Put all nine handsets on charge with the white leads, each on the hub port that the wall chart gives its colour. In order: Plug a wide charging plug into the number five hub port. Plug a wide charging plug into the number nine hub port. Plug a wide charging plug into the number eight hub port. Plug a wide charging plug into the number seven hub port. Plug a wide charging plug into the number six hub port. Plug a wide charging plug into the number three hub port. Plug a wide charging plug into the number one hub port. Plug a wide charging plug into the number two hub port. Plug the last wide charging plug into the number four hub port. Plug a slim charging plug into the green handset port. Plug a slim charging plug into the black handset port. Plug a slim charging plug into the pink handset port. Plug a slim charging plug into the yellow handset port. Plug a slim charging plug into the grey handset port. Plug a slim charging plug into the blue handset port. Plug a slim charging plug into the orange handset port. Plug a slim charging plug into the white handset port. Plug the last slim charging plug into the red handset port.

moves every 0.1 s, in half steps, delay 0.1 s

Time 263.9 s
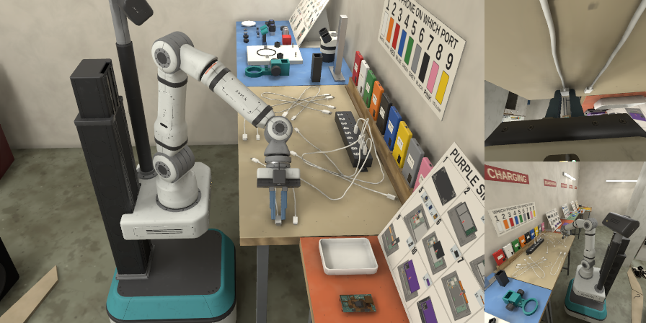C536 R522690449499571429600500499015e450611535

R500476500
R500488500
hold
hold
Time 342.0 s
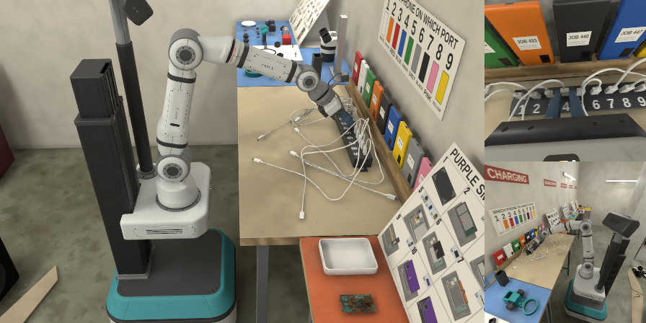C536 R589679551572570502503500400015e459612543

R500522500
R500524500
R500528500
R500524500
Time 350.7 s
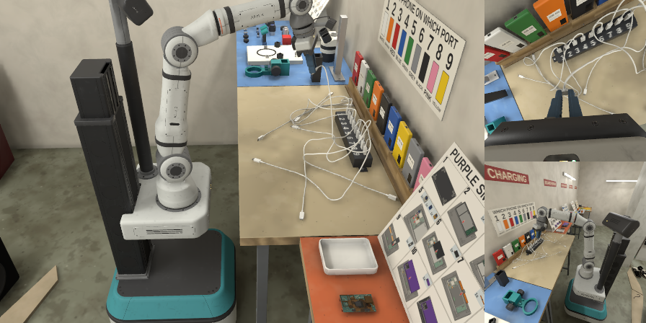C536 R559642575533594506474515405011e453611546

R606484538478476446500
R611488536479478449500
R620494531480480456500
R627502526483482464500
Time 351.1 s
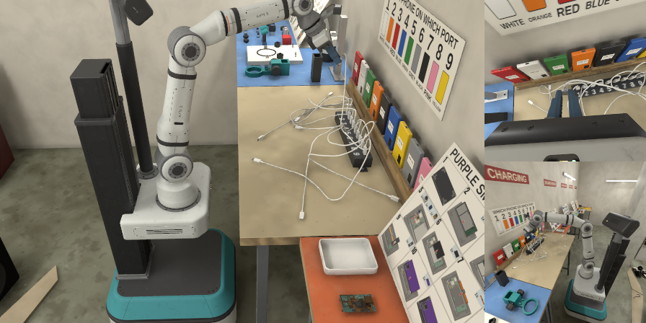C536 R581638584564576501494506400011e458612549

R620514516489488475500
R603522509495494487500
R575528503
R549532498
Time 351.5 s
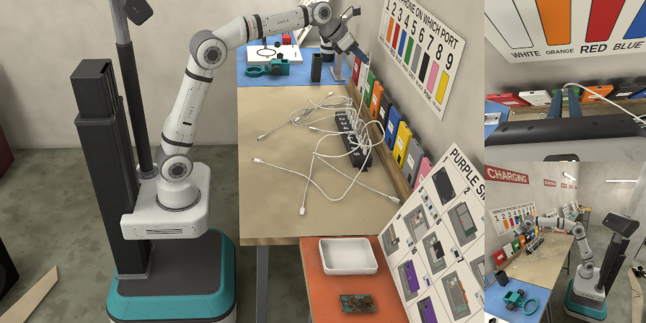C536 R605641588575566501502499400011e473617555

R521520496
hold
hold
hold
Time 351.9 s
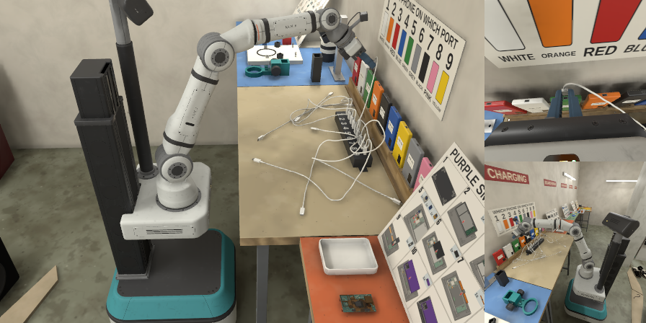C536 R609644587575566501502499400011e479619556

hold
hold
hold
hold
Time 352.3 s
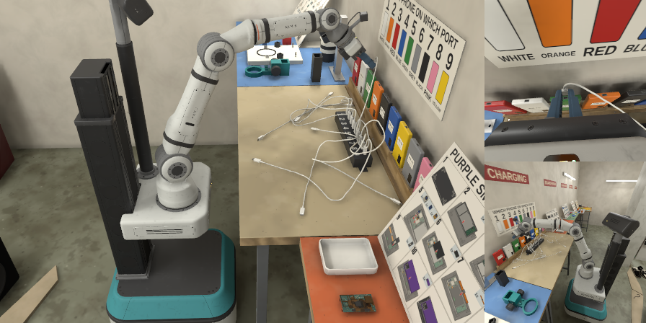C536 R609644587575566501502499400011e478619556

hold
R500502500
R499506502
R497510501
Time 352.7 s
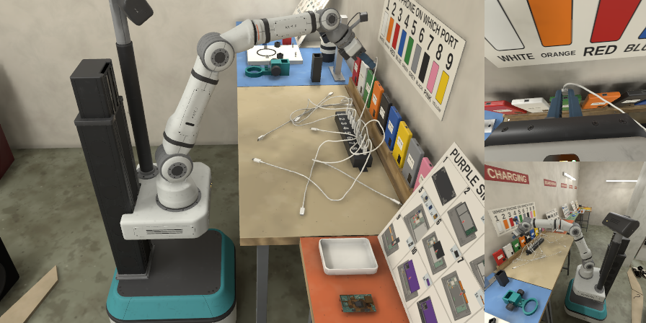C536 R609645587575566501502499400011e479619556

R497512501
R497512501
R500512500
R500510500
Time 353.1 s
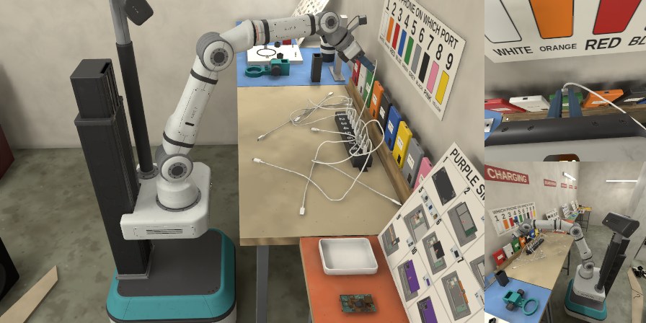C536 R609647588575566501502499400011e478619556

R500510500
R500512500
R500516500500500500500
R500518500
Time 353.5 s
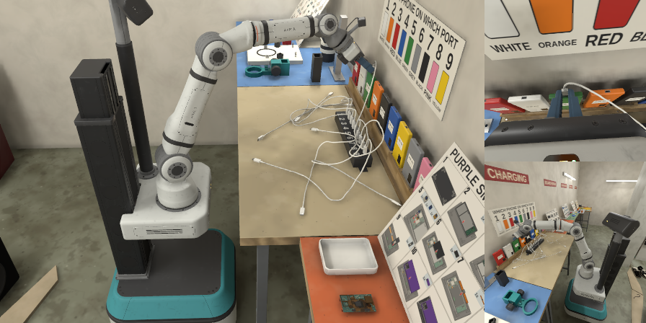C536 R609648588576565501502500400011e477619556

hold
hold
hold
hold
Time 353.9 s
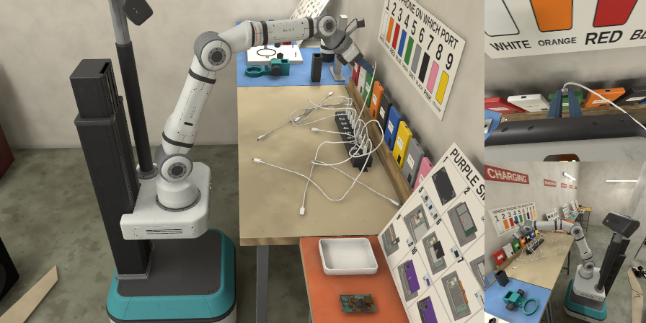C536 R608649588577564501502500400011e477618555

hold
R503518499
R503522499
R502526501
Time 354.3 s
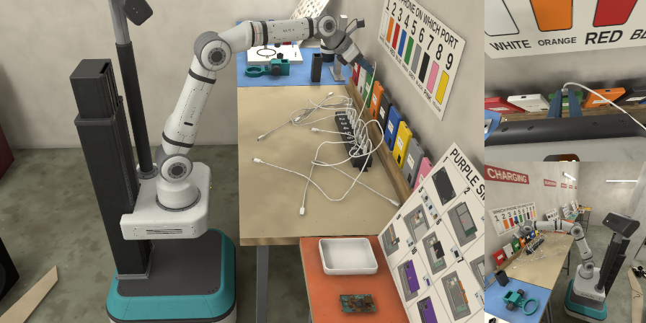C536 R608649588577564502502500400011e477618555

R504530502
R502530501
R502502501499500502500
R504502502499500506500
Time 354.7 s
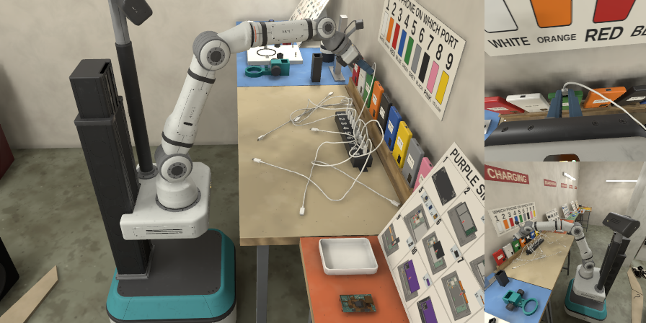C536 R608650588578563502502500400011e476618555

R504502502500500504500
hold
hold
hold
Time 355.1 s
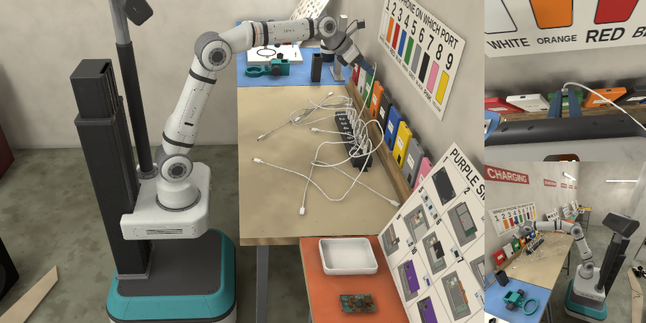C536 R609650588577564501502500400011e477618555

hold
hold
hold
R500504500498500504510
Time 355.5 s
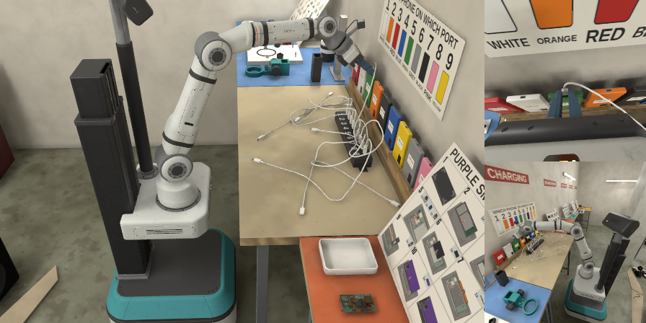C536 R609650588577564501502500400011e477618555

R500504500498500504509
hold
hold
R494492499
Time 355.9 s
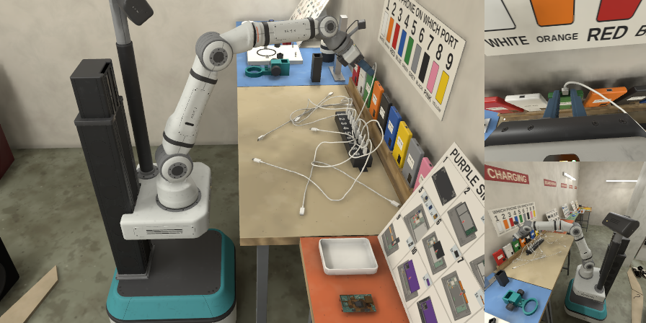C536 R609650588575566501502499400020e477619556

R477480498
R452464499501500503500
R425448495503504508500
R408444490507508518522
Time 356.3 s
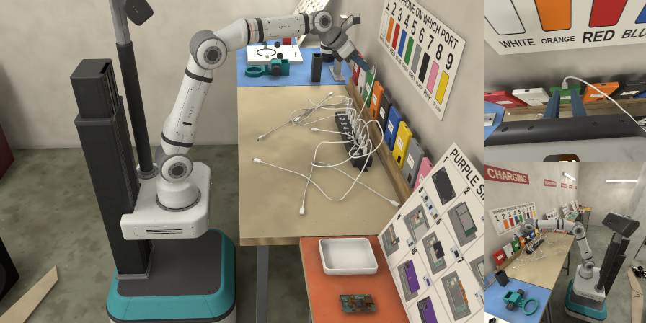C536 R602645587575567501502500400020e473617555

R400446479512514532500
R404458470517518545500
R415474460518520552500
R428490450519520555500
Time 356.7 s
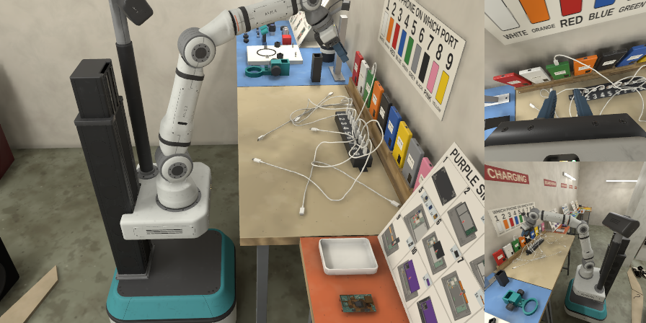C536 R579635581552586502488509401042e466614551

R438506442519520555500
R447526437519520555500
R454544440519520555500
R464560449517520556500
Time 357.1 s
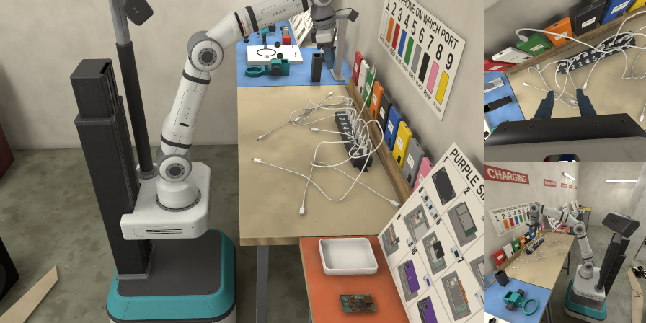C536 R569638570521597509472514405042e471616549

R471572461517520556500
R480580471519522555500
R483584479519522555500
R485590485518520554500
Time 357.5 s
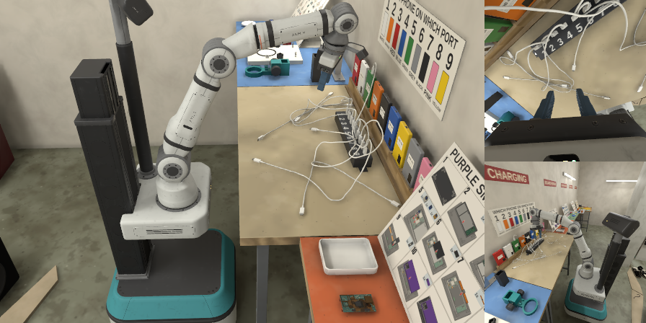C536 R563653562484596522452512413042e482620545

R489598491517518551500
R490602493515516544500
R493598497512512532500
R494586499507508518500
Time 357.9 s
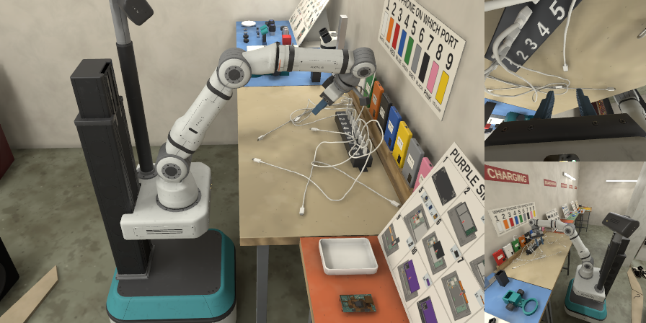C536 R561674560456582536439502421042e493626541

R496566500
R498542499
R498518499500500500500
hold
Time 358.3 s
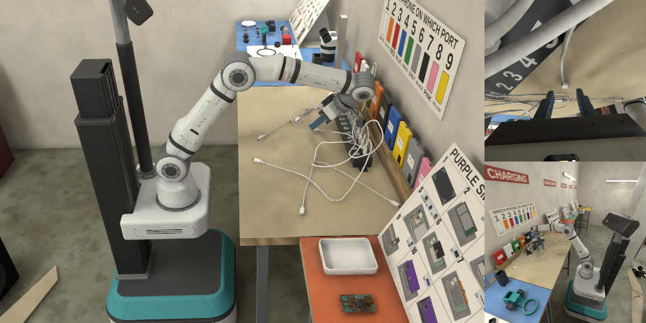C536 R560686561452579539437500422042e496628540

hold
R500500500498500499477
R499502502497498497500
R496504505496494494500
R494506504494494493500
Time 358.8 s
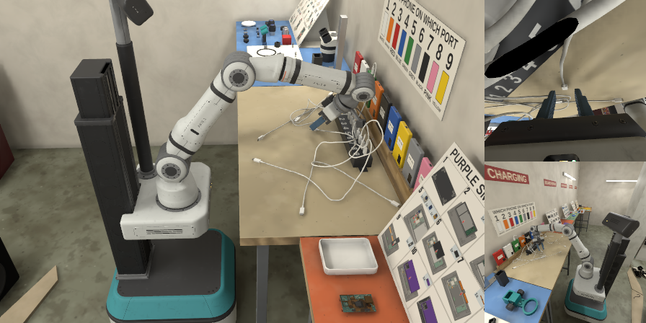C536 R560687561452579538438500422031e496628540

R497508503495496496500
R499510502
R500512500
R500512500
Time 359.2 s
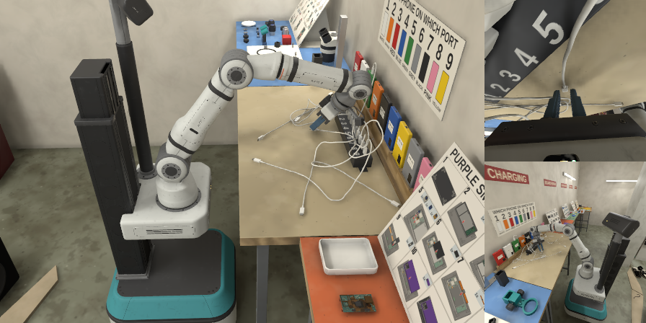C536 R560689561454582534440500420019e495627541

R500510500
R500510500
R500500500
hold
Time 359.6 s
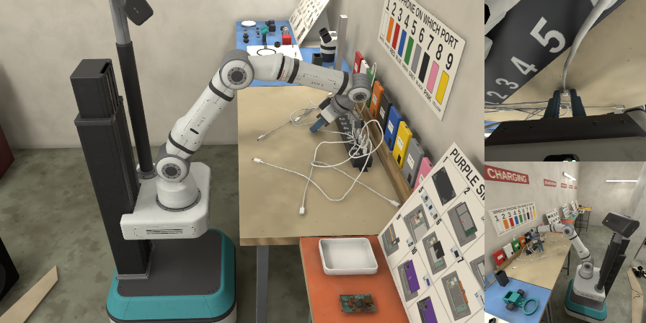C536 R560691561454582534440500420019e495627541

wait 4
R500500500500500500481
hold
hold
hold
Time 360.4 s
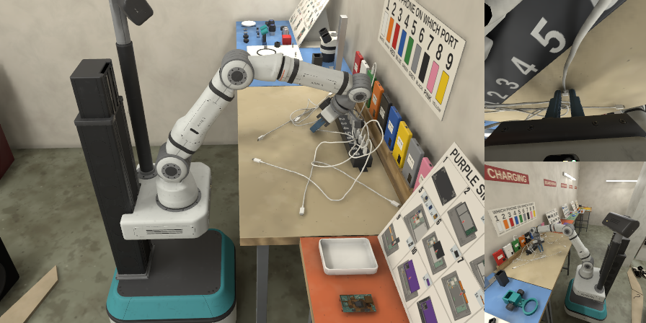C536 R560691561454582534440500420012e495627541

hold
R498490499
R498476499
R500476500
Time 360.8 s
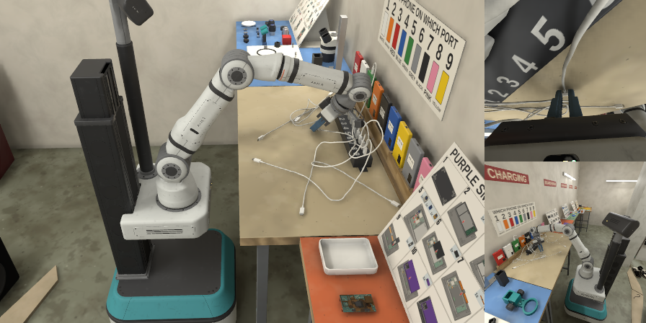C536 R559689561454582534440500420011e495627541

R500488500
hold
hold
hold
R500476500
